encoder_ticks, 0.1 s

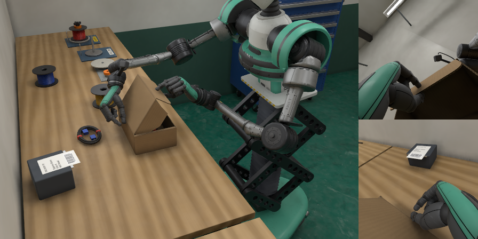R joints 66 16 -45 59 78 -59 17, 647 11 79, -29 62 -73, 94 32 -10, 0, tips 16 38 124, 16 56 125, 6 43 74, -10 40 66, -21 39 59. L joints 36 27 -74 114 -83 -78 92, 492 8 167, 98 4 -17, -17 -3 -99, 1, tips 14 -38 123, 15 -65 127, 7 -44 65, -10 -40 58, -22 -40 52. Torso joints 220. Base. Camera 844 1129 768, -30 -80 -52, -93 36 0
2794,2230,1534,2718,2933,1373,2246,0,16,38,124,16,56,125,6,43,74,-10,40,66,-21,39,59,2458,2355,1205,3340,1099,1161,3100,1,14,-38,123,15,-65,127,7,-44,65,-10,-40,58,-22,-40,52,220,0,0,2048

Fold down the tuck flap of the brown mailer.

2790,2232,1532,2723,2932,1372,2248,14,16,20,127,16,56,126,6,43,74,-10,40,66,-21,39,59,2451,2355,1207,3338,1116,1165,3096,19,15,-20,124,15,-71,124,7,-44,69,-10,-40,61,-21,-39,57,220,0,0,2048
